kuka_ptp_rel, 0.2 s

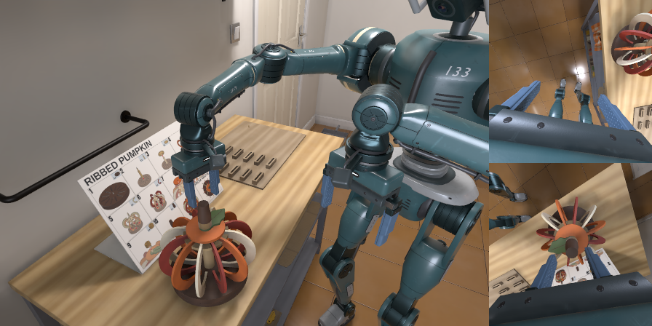R joints 96 15 -103 43 -77 86 107, 629 -172 268, 0 1 -100, 99 17 0, 54. L joints 91 29 -78 93 -89 102 -116, 477 110 327, 0 0 -100, 0 -100 0, 110. Torso joints 471. Base. Camera 877 345 719, -48 -69 -54, -81 58 -1

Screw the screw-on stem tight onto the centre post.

R: PTP_REL {A1 3.10, A2 4.24, A3 0.39, A4 10.96, A5 0.27, A6 0.83, A7 6.55}
